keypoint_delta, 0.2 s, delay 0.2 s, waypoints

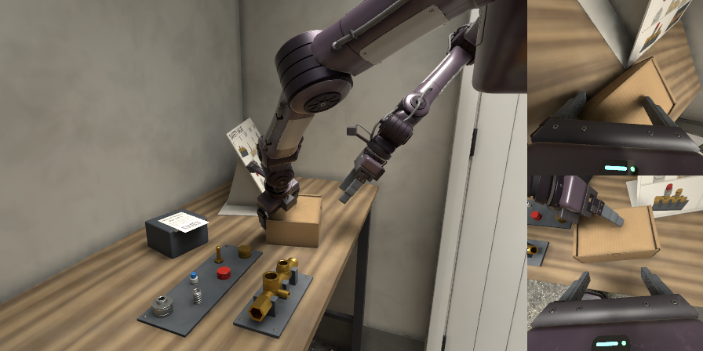R 214 313 906, -56 82 12, 21 0 98, 94. L 37 377 924, 4 78 63, 73 -45 51, 105. Base. Camera 1276, -1 28 96, 100 2 0

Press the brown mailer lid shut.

R500499500500501500500501500 L501503500496504497502498501 B501500500
